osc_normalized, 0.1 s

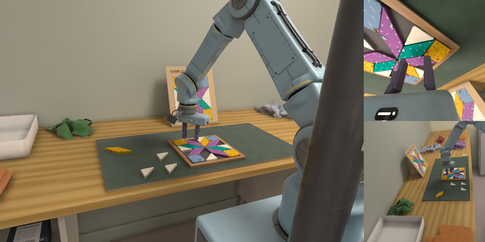R 571 68 61, 0 0 -100, 70 71 0, 35. Base. Camera -214 424 405, 87 -37 -32, -38 -92 4

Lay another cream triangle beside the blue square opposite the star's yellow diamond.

[-0.033, 0.145, 0.001, -0.001, 0.000, 0.013, 0.03, 0.000, 0.000, 0.000]
